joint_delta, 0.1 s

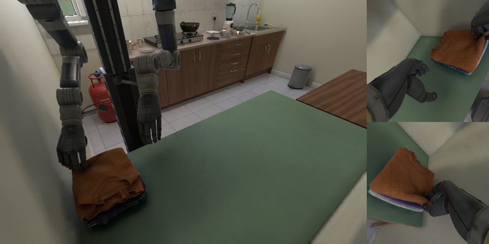R joints 13 -33 0 105 -10 -26 2, 331 -279 889, 13 -18 -98, 97 -17 16, 4, tips 15 38 124, 21 58 125, 4 57 126, -13 53 122, -28 54 109. L joints 3 4 -47 98 -7 -65 17, 385 -48 957, 0 0 -100, -87 49 0, 64, tips 15 -7 124, 21 -86 125, 4 -86 125, -13 -86 122, -27 -89 109. Torso joints 769. Base. Camera 838 -180 1354, -67 42 -61, 54 84 -2

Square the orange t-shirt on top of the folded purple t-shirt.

R480493519504519502488496t501508497i500495498m500496499r500499500l500500500 L500500500500500500500499t500499500i500500500m500500500r500500500l500500500
